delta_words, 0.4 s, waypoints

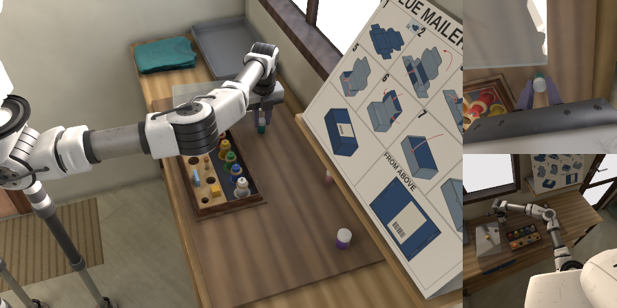R 66 824 948, 0 100 1, 95 0 30, 24. Base. Camera 877, -2 71 70, 100 3 0

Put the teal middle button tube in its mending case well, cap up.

R left 1 up 20 near 2 close 4 B500500500
